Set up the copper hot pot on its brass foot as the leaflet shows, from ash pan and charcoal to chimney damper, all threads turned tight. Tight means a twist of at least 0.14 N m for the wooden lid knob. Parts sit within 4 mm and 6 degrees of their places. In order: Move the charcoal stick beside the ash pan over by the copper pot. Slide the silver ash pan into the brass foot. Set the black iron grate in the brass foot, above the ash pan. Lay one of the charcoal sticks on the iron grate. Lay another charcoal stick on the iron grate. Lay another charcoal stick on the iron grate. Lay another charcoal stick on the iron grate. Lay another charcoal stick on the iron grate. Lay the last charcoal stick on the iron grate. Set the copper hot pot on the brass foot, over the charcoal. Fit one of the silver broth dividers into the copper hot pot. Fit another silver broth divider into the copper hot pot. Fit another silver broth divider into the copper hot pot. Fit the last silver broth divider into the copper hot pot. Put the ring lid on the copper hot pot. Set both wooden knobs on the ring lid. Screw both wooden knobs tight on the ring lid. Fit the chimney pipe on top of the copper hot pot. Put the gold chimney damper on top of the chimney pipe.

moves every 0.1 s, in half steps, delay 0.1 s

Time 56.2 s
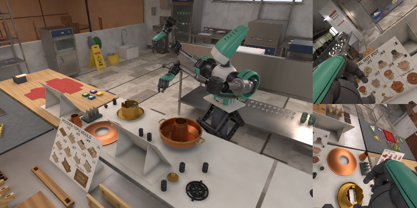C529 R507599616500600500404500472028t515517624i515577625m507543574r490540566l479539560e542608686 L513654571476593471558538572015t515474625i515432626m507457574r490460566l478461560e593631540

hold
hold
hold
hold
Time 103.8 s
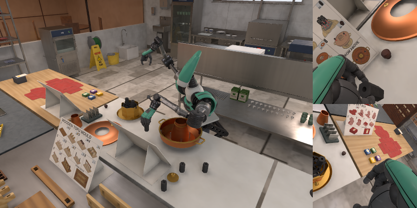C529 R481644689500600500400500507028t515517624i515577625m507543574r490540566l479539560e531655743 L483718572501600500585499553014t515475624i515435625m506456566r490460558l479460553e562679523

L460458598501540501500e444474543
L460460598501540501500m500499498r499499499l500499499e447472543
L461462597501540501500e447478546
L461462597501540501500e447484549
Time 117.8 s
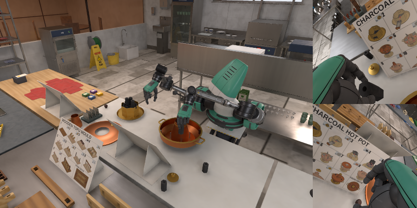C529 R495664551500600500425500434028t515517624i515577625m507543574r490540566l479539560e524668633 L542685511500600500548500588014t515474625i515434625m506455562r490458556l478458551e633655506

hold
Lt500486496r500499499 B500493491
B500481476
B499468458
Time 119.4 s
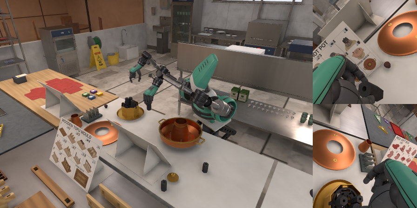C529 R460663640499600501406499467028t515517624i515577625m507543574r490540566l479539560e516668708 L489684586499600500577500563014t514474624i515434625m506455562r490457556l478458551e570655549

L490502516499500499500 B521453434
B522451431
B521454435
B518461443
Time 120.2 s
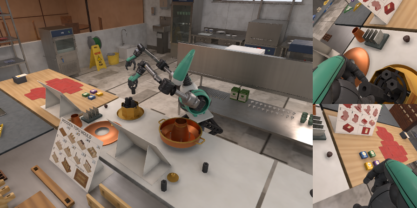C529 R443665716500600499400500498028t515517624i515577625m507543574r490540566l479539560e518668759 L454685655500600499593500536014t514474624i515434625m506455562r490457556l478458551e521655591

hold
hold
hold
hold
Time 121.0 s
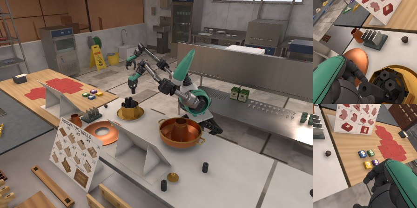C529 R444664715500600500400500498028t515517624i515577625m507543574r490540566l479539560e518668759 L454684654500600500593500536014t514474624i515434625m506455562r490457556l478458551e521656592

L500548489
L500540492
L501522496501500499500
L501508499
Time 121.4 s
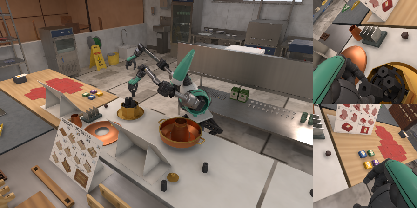C529 R444664715500600500400500498028t515517624i515577625m507543574r490540566l479539560e518668759 L454693652500600500593500536014t514474624i515434625m506455562r490457556l478458551e520659587

hold
hold
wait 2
L501498501
L500498503
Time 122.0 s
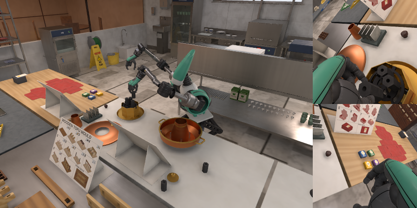C529 R444664715500600500400500498028t515517624i515577625m507543574r490540566l479539560e518668759 L454694652500600501593499536014t514474624i515434625m506455562r490457556l478458551e519659587

hold
hold
hold
L501506501499498501500
L500514503499496501500
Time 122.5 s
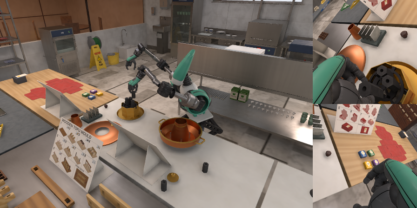C529 R444664715500600500400500498028t515517624i515577625m507543574r490540566l479539560e518668759 L454694653500600501593500536014t514474624i515434625m506455562r490457556l478458551e519659588

L501528504
L501536501
L500540500e494512494
L500538500e497508494
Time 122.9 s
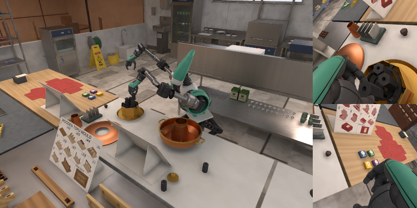C529 R444664715500600500400500498028t515517624i515577625m507543574r490540566l479539560e518668759 L454700653500600500593500538014t514474624i515434625m506455562r490457556l478458551e518661588

L500532500
L501526499
L501526499
L500526500
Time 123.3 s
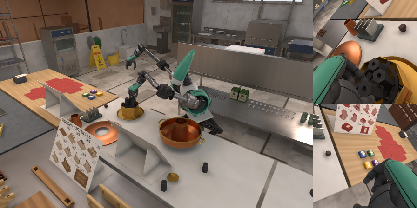C529 R444664715500600500400500498028t515517624i515577625m507543574r490540566l479539560e519668759 L454707653500600500592500538014t514474624i515434625m506455562r490457556l478458551e518663587

L501524501
L501518501
L500514500
L501510499
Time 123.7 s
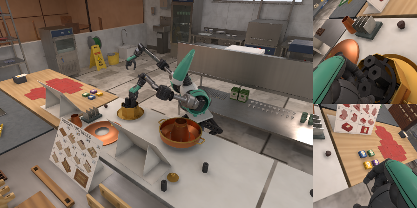C529 R444664715500600500400500498028t515517624i515577625m507543574r490540566l479539560e519668759 L454711653500600500593500538014t514474624i515434625m506455562r490457556l478458551e517665586

hold
Lt502486496
L500504500
hold
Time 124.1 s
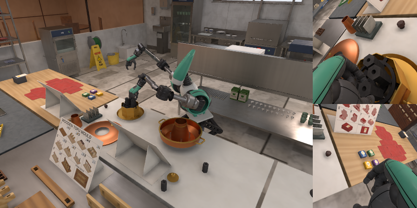C529 R444664715500600500400500498028t515517624i515577625m507543574r490540566l479539560e519668759 L454712653499600500593501538014t515474624i515434625m506455562r490457556l478458551e517666586

Lt502490498i502511497
Lt500496499i500504499
L500502500t500501500i500499500
L500500500t500501500i500499500
L501494499t500502500i500498500
L501472499t500502500i500498500
L500448500t500506500i500493500m500501502r500501501l500501501
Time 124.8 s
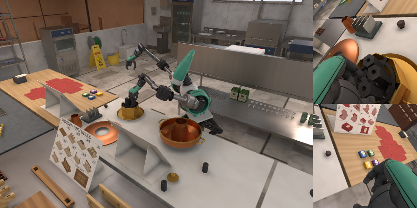C529 R444664715500600500400500498028t515517624i515577625m507543574r490540566l479539560e519668759 L454712653500600500593500538018t515476624i515432625m506455562r490457556l478458551e516666586

L501436501t500509500i500490500m500501506r500501502e511474508
L501442501t500507500r500501505l500501504e513472510
L500464500m500500506r500501504l500501504
L500486500m500500506r500501507l501501506
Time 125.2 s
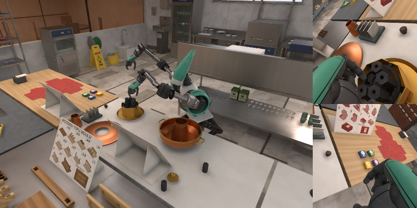C529 R444664715500600500400500498028t515517624i515577625m507543574r490540566l479539560e518668759 L454701653500600500593500538029t515483624i515423625m506456567r490458558l478459552e518661587

Lm500500505
Lm500500504r500501505l501501504
Lr500500502l500500502
B499503507
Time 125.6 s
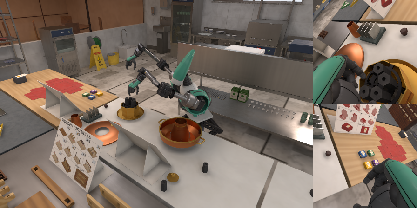C529 R444664715500600500400500498028t515517624i515577625m507543574r490540566l479539560e518668759 L454699653500600500593500538031t514485624i515422625m506456573r490459565l479461558e519661588

Ll500500501 B496509520
L501498496 B492517536
B489523549
B487528560
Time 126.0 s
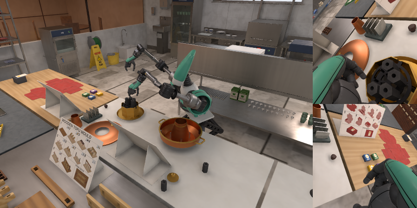C529 R442665705500600499400500493028t515517624i515577625m507543574r490540566l479539560e515669752 L456700644500600499590500543031t515485624i515422625m506456574r490459566l479461560e525661581

B485532569
B483534575
B483535577
B483534575
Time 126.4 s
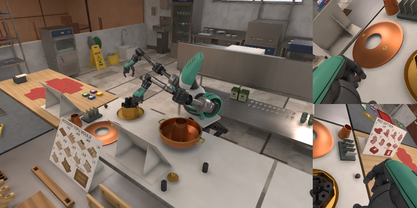C529 R445665664500600500403500474028t515517624i515577625m507543574r490540566l479539560e507668725 L470699606500600500581500559031t515485624i515421625m506456574r490459566l479461560e549660558

B484532571
B486529563
B489524552
B492518539
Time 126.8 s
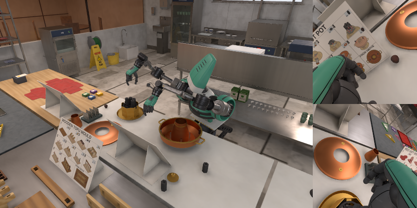C529 R457664622500600500411500455028t515517624i515577625m507543574r490540566l479539560e505668694 L493699571500600500567500574031t515485624i515421625m506456574r490459566l479461560e579660540

B495511525
B498506512
B500506511
B502512522
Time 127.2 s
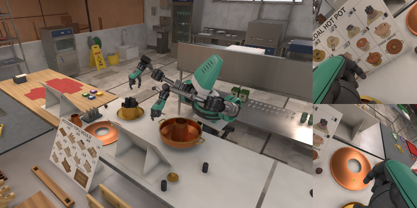C529 R463664606500600500415500448028t515517624i515577625m507543574r490540566l479539560e505668682 L503699558500600500561500579031t515485624i515421625m506456574r490459566l479461560e592660534

B502520538
B502527552
B503533563
B503537570
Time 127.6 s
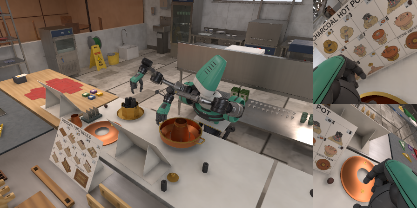C529 R470665585500600500420500440028t515517624i515577625m507543574r490540566l479539560e505669665 L515699541500600500553500585031t515485624i515421625m506456574r490459566l479461560e606660526

B503539574
B502539576
B502538574
B502535569
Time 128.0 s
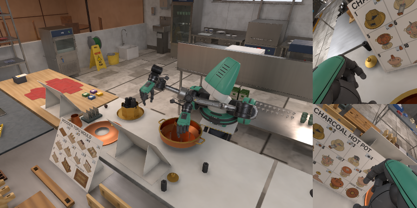C529 R493664542500600500434500425028t515517624i515577625m507543574r490540566l479539560e511668627 L546699508500600500534500594031t515485624i515421625m506456574r490459566l479461560e638660512

B503531559
B502525548
B502517534
B501509518
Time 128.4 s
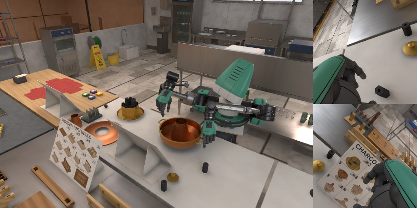C529 R519664511500600500448500414028t515517624i515577625m507543574r490540566l479539560e521668598 L577699487500600500518500598031t515485624i515421625m506456574r490459566l479461560e666660507

hold
hold
hold
hold
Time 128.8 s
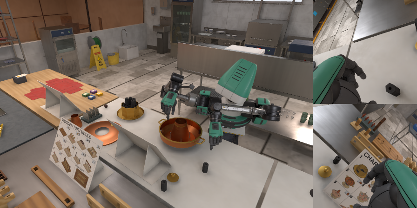C529 R524664507500600500451500413028t515517624i515577625m507543574r490540566l479539560e524668593 L582699484500600500514500599031t515485624i515421625m506456574r490459566l479461560e671660506

hold
hold
hold
hold
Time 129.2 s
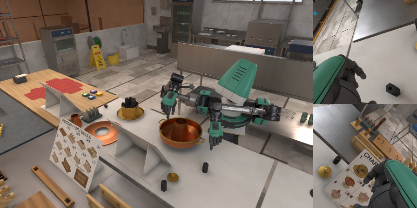C529 R524664506500600500451500413028t515517624i515577625m507543574r490540566l479539560e524668593 L582699484500600500514500599031t515485624i515421625m506456574r490459566l479461560e671660506

hold
hold
L496522496500498500500
L490544490500494500500
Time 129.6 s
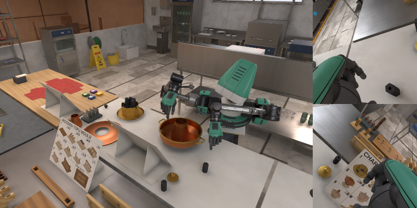C529 R524664507500600500451500413028t515517624i515577625m507543574r490540566l479539560e523668593 L582699484500600500514500599031t515485624i515421625m506456574r490459566l479461560e671660506

L484568487500492500500
L483578486500490500500
L484582485500490500500e476532496
L486576486500490500500
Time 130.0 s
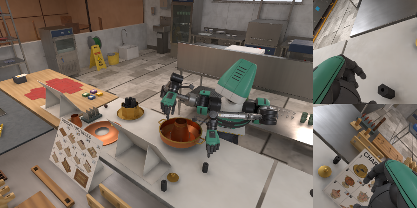C529 R524664506500600500451500413028t515517624i515577625m507543574r490540566l479539560e523668593 L579714481500600500508500600031t515485624i515421625m506456574r490459566l479461560e668666505

L490564493e484538493
L494550497e489542489
L499526499e500526492
L500508500
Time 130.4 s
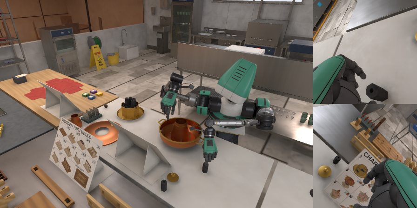C529 R524664507500600500451500413028t515517624i515577625m507543574r490540566l479539560e523668593 L577726479500600500505500600031t515485624i515421625m506456574r490459566l479461560e664674504

hold
L501500501
hold
hold
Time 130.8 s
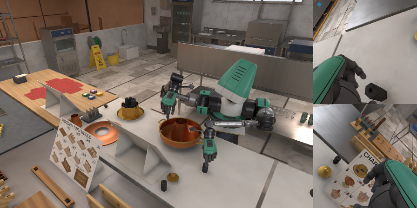C529 R524664507500600500451500413028t515517624i515577625m507543574r490540566l479539560e523668593 L577726479500600500505500600031t515485624i515421625m506456574r490459566l479461560e664675503

L501500499
hold
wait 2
L501514499500498500500
L501528499
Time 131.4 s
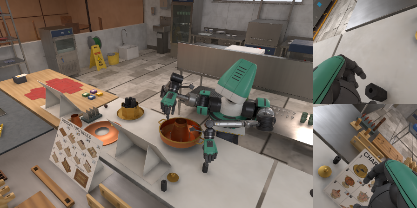C529 R524664507500600500451500413028t515517624i515577625m507543574r490540566l479539560e523668593 L577726479500600500505500600031t515485624i515421625m506456574r490459566l479461560e664675503

L500534500
L500530500
L501518501
hold
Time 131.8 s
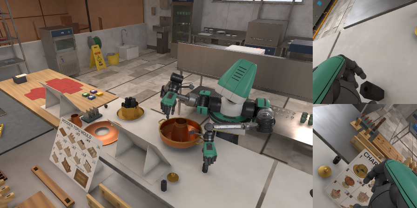C529 R524664507500600500451500413028t515517624i515577625m507543574r490540566l479539560e523669593 L577733479500600500504500600031t515485624i515421625m506456574r490459566l479461560e664678502

hold
L500500500501500499500
L500500500
hold
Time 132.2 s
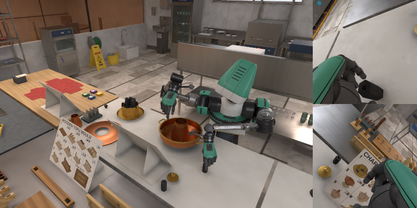C529 R524664507500600500451500413028t515517624i515577625m507543574r490540566l479539560e523668593 L577733479500600500504500600031t515485624i515421625m506456574r490459566l479461560e664678503

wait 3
L501498501
hold
L500498500
hold
hold
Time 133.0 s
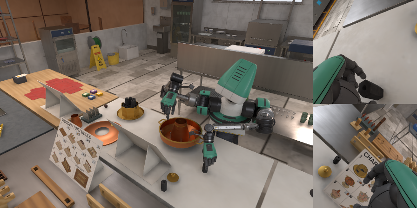C529 R524664507500600500451500413028t515517624i515577625m507543574r490540566l479539560e523668593 L577733479501600501504499600031t515485624i515421625m506456574r490459566l479461560e664678503

Lt500495500i500505500
hold
Li500505500
Lt500496500i500505500
Li500505500
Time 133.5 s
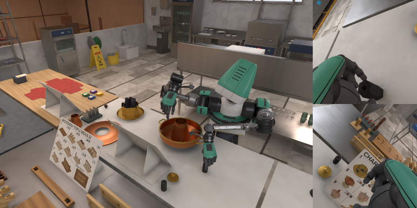C529 R524664507500600500451500413028t515517624i515577625m507543574r490540566l479539560e523668593 L577733479501600501504499600025t515480624i515426625m507456574r490459566l479461560e664678503

Lt500497500i500505500
Lt500497500i500506500
Lt500496500i500506500
Li500506500
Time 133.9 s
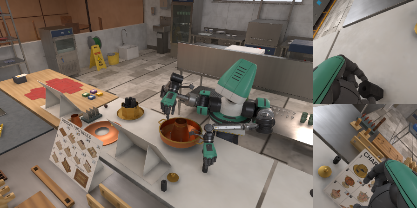C529 R524664507500600500451500413028t515517624i515577625m507543574r490540566l479539560e523668593 L577733479501600501504499600019t515477624i515431626m507456574r490459566l479461560e664678503

Lt501500500i500502499
Lt501495499i501507498m500500499l500500499
Lt501489498i502511497m500500497r500500497l501500497
Lt501485496i502514496
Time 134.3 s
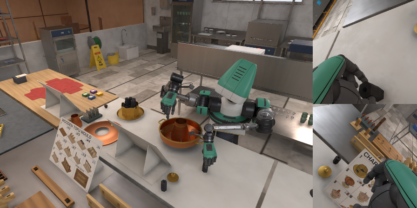C529 R524664507500600500451500413028t515517624i515577625m507543574r490540566l479539560e523668593 L577733479501600501504499600017t515477624i515435625m507456574r490459566l479461560e664678503

Lm500500497r500500497
Lt501485496i502514496m500500497r500500497l501500497
L501496501m500500497
L501480499m500500497r500500497
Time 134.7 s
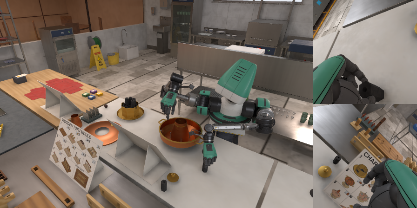C529 R524664507500600500451500413028t515517624i515577625m507543574r490540566l479539560e523668593 L577733479501600501504499600015t515475624i515435625m507456570r490459562l479461556e664678503

L501452493500502500500m500500497r500500497l500500498
L503424486499504501500
L505400480499506501500m500500497r500499497l500499498e509456508
L507388476500508500500e509452511
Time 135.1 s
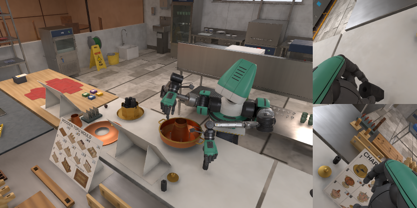C529 R524664507500600500451500413028t515517624i515577625m507543574r490540566l479539560e523668593 L578725477500600500505500600015t515475624i515435625m507456567r491460559l479461553e665675503

L507384470499508499500m500500497l500499499e504456516
L507388470499508499500e497462517
L507388470500508500500m500499498r499499499l500499499e497464520
L507400473500508500500e493468521
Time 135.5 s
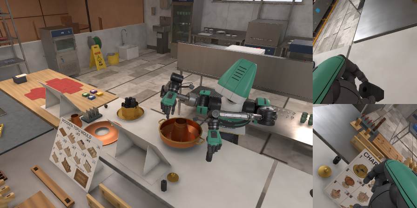C529 R524664507500600500451500413028t515517624i515577625m507543574r490540566l479539560e523668593 L579702472501600500511500599015t515475624i515435625m507456564r491459557l479460552e666666506

L504416479499506501500
L501446487499504501500
L503474494
L501494499
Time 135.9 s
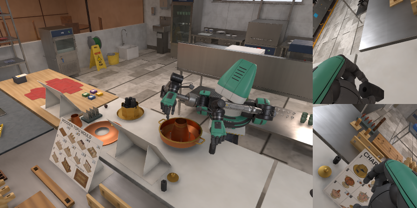C529 R524664507500600500451500413028t515517624i515577625m507543574r490540566l479539560e523669593 L580685467500600500516500599015t515475624i515435625m507455563r490458556l479459551e664661510

hold
hold
hold
B500500499
B500496492
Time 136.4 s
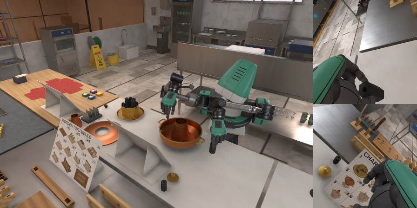C529 R524664507500600500451500413028t515517624i515577625m507543574r490540566l479539560e523669593 L580684467500600500516500599015t515475624i515435625m507455563r490458556l479459551e664661510

B499488479
B497479464
B496472451
B495466439
